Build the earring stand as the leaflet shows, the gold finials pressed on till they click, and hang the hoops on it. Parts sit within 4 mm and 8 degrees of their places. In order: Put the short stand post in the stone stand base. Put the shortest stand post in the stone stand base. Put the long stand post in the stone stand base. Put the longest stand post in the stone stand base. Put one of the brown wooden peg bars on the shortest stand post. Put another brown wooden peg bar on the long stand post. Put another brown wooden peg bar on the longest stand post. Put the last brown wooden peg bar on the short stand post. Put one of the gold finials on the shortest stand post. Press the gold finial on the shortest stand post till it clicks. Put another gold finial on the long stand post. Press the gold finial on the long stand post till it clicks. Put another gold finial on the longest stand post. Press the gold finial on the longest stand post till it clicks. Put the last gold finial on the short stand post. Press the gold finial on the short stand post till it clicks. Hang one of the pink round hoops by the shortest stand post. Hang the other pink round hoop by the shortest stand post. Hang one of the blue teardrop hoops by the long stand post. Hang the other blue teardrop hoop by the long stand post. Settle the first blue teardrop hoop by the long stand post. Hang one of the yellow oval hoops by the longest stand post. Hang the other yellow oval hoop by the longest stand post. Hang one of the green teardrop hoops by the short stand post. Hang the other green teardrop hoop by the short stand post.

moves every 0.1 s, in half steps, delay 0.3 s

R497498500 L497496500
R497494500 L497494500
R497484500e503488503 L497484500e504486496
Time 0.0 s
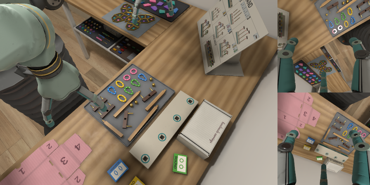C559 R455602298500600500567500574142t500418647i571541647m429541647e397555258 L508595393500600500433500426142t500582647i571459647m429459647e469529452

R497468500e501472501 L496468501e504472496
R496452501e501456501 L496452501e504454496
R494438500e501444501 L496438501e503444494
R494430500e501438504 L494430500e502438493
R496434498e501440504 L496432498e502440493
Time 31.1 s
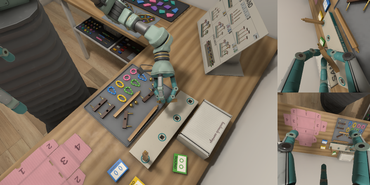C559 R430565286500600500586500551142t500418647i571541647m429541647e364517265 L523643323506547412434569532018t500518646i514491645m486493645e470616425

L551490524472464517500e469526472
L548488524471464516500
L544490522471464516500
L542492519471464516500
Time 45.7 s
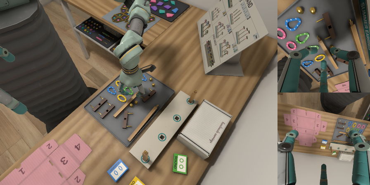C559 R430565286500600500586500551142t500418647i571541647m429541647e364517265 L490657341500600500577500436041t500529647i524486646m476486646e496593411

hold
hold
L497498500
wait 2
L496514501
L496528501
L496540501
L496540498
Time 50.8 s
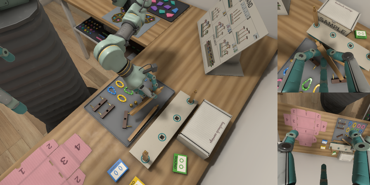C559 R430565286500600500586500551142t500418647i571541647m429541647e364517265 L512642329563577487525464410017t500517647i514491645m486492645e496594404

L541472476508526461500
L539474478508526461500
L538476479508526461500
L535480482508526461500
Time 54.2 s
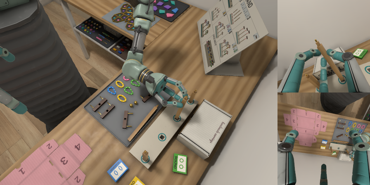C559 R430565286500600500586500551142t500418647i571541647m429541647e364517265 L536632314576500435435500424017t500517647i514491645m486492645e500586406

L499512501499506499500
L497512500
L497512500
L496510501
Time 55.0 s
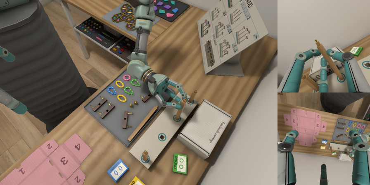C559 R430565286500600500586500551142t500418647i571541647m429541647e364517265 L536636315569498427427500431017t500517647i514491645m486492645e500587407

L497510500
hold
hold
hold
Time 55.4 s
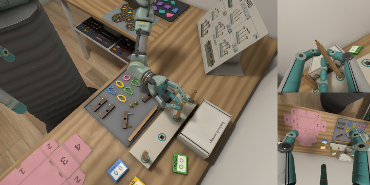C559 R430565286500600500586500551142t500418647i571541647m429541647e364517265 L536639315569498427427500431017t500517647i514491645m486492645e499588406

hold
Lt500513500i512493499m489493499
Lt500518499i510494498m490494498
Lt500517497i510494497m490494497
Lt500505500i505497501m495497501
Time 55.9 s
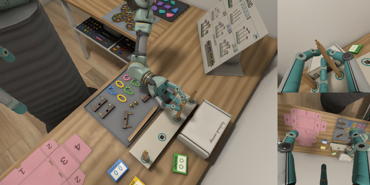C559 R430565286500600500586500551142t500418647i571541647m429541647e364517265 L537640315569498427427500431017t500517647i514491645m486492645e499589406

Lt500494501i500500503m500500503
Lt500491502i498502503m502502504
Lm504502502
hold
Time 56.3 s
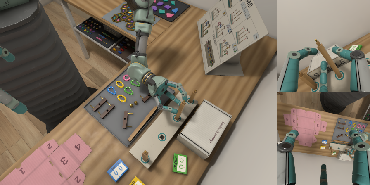C559 R430565286500600500586500551142t500418647i571541647m429541647e364517265 L536640315569498427427500431044t500534645i524485643m476486642e499589406

hold
Lt500499500
hold
hold
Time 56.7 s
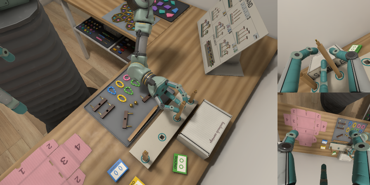C559 R430565286500600500586500551142t500418647i571541647m429541647e364517265 L536640315569498427427500431035t500525647i522487646m478487646e499589405

hold
L484496515500498500500t500497499i498501500m502501500
L470498527500498503500t500489496i488507495m512507495
L462498535499494511500t500497499i497502499m502502499
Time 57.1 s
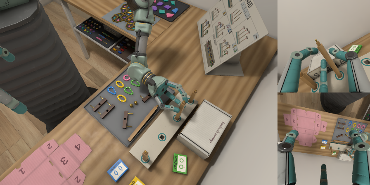C559 R430565286500600500586500551142t500418647i571541647m429541647e364517265 L536640315569498427427500431034t500525647i522487646m479487646e499589405

L462496532499488520500t500490496i488507494m512507494
L469496523499482528500t500505502i505497503m495497503
L475498512497478535500t500505502
L480500505497476538500
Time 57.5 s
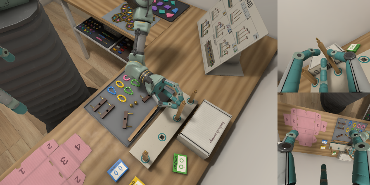C559 R430565286500600500586500551142t500418647i571541647m429541647e364517265 L533640318570500428428499430019t500518644i515491644m485491644e498589408

L482500501497474541500
L482502498498474540500
L480502496499474541500
L478504493499472541500e503504476
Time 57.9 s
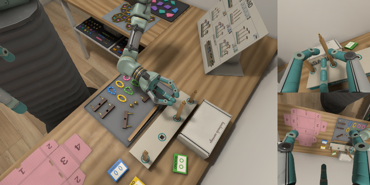C559 R430565286500600500586500551142t500418647i571541647m429541647e364517265 L529641321576513437438486423027t500522646i519489646m482489646e498588411

L476504492498472540500e501506472
L475506490498472540500
L475508488498472540500
L475508488499470541500
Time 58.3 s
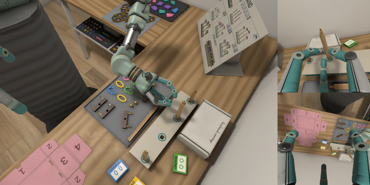C559 R430565286500600500586500551142t500418647i571541647m429541647e364517265 L527642321580531448455473415030t500523647i520488647m481488647e498588409

L471510486499470541500
L471508486498470540500
L470510484498470540500
L470510484500470538500
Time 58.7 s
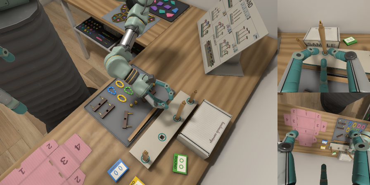C559 R430565286500600500586500551142t500418647i571541647m429541647e364517265 L523644319578549461477465409030t500523647i520488647m481488647e498590405

L468510483500470538500
L468510483500470538500
L468510483500468538500
L465510483498468540500
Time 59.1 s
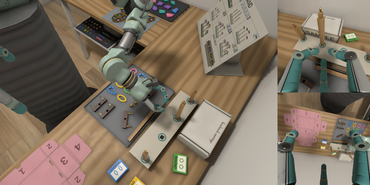C559 R430565286500600500586500551142t500418647i571541647m429541647e364517265 L518647317570566474502462408030t500523647i520488647m481488647e497593399

L465510483500470538500
L467510484498470540500
L467510484500470538500
L468510486498468540500
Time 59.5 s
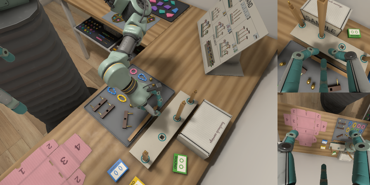C559 R430565286500600500586500551142t500418647i571541647m429541647e364517265 L513650315557581486526465410030t500523647i520488647m481488647e495595392

L468510486500470538500
L471510489498470537500
L474510489498470537500
L478510490497470538500
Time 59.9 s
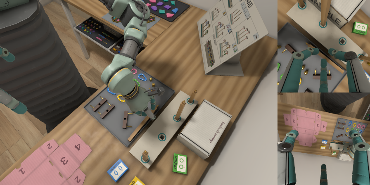C559 R430565286500600500586500551142t500418647i571541647m429541647e364517265 L507652312540592494549473417030t500523647i520488647m481488647e494596386

L483510494497470538500
L487510498498474537500
L490510498499476531500
hold
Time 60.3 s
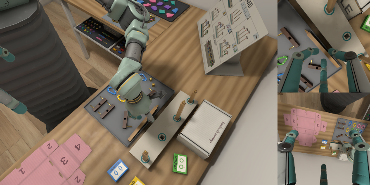C559 R430565286500600500586500551142t500418647i571541647m429541647e364517265 L503655310520598499567486427030t500523647i520488647m481488647e493595382

L496500498500492508500
L497498500500498503500
hold
hold
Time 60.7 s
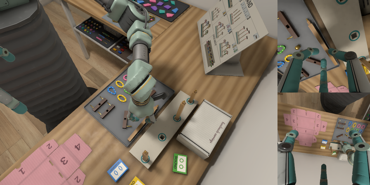C559 R430565286500600500586500551142t500418647i571541647m429541647e364517265 L501657310501600500578499437030t500523647i520488647m481488647e493595381

hold
hold
hold
L497498503
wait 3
L497514503
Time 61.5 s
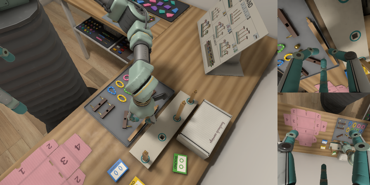C559 R430565286500600500586500551142t500418647i571541647m429541647e364517265 L501658310500600500578500438030t500523647i520488647m481488647e493595380

L497532503
L494546503
L496542501
L493530504
L491518505
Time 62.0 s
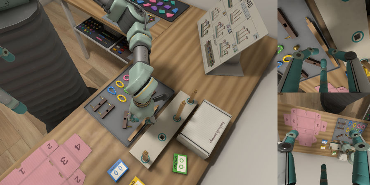C559 R430565286500600500586500551142t500418647i571541647m429541647e364517265 L501661310500600500578500438030t500523647i520488647m481488647e492596380

L487510509
L485502511
L487500509
L488504508
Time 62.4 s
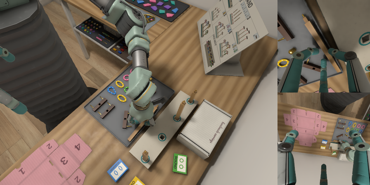C559 R430565286500600500586500551142t500418647i571541647m429541647e364517265 L500667311500600500578500438030t500523647i520488647m481488647e490599380

L493508504
L493510504
L496506501
hold
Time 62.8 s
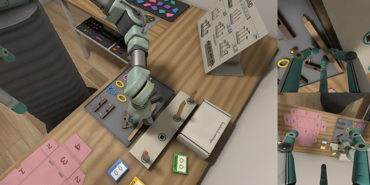C559 R430565286500600500586500551142t500418647i571541647m429541647e364517265 L498667312500600499579500438030t500524647i520488647m481488647e490600382

hold
hold
Lt500494500i495503500m505503500
hold
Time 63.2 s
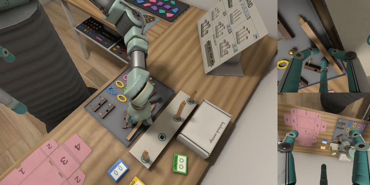C559 R430565286500600500586500551142t500418647i571541647m429541647e364517265 L498669312500600500578500438030t500523647i520488647m481488647e489600382

hold
Lt500497500i497502500m502501500
Lt500497499i497503499
Lt500496499i496504499
Lt500495498i496505498m500501499
Lt500494498i496506498
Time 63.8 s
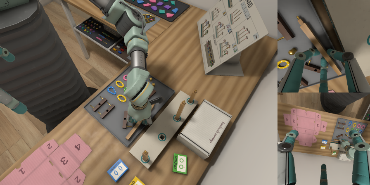C559 R430565286500600500586500551142t500418647i571541647m429541647e364517265 L498669312500600500578500438020t500518647i515490647m485491647e489600382

Lt500494497m501502499
Li498506498m501503500
hold
hold
L497482500501500499500
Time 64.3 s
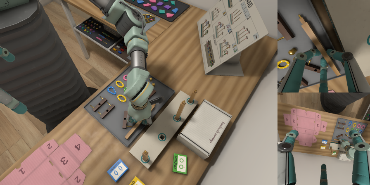C559 R430565286500600500586500551142t500418647i571541647m429541647e364517265 L498669312500600500578500438018t500517647i514491647m485490646e489600382

L497466500502502496500
L497454500501508489500
L496452498502512482500
L497454494504518472500
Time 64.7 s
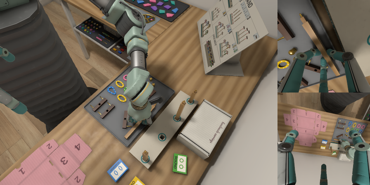C559 R430565286500600500586500551142t500418647i571541647m429541647e364517265 L498669312500600500578500438018t500518647i514492647m486491647e489600382

L499456490506522468500
L501460486506524462500
L502460482506526462500t500502501i502497501m499500500
L505460479506526459500t500504502i504495501m499500499
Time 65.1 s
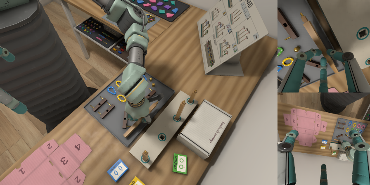C559 R430565286500600500586500551142t500418647i571541647m429541647e364517265 L498662312509600501575494434018t500518647i513492646m485491647e491598382

L507462478506526459500t500505503i505493502
L508462476506524459500t500502501i503497500
L510462475506524459500t500499499i500501499
L511466479504520466500i498503499e488506478
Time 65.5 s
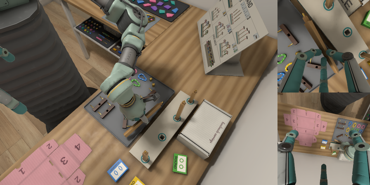C559 R430565286500600500586500551142t500418647i571541647m429541647e364517265 L500655309530595501561481423018t500517647i514492647m485492647e491596378

L505478487504514478500m500500501e489506485
Lt500499500
L499496501
L499496501
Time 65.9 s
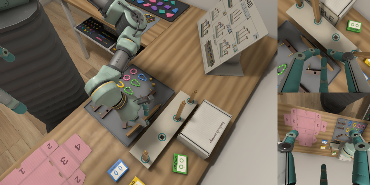C559 R430565286500600500586500551142t500418647i571541647m429541647e364517265 L502649305551586498545471415021t500518647i516490646m485491646e490596374

L496498501500498503500t500506500i505498500m496497500
L493500504500496508500t500506500
L491504505499492517500
L490508509499488525500
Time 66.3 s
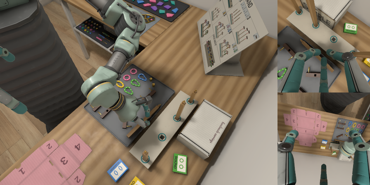C559 R430565286500600500586500551142t500418647i571541647m429541647e364517265 L503649304554584497541470414019t500517647i515491646m484491647e489597374

L488512514497484532500
L487514515497482535500
L487516515495482537500
L487514515495482537500
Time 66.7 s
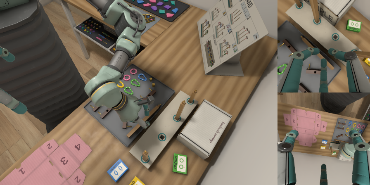C559 R430565286500600500586500551142t500418647i571541647m429541647e364517265 L502650305546589499548475416030t500523647i520489646m481489647e490597374

L488514514494482538500
L490516512494482538500
L492516510495482537500
L494514508496484534500
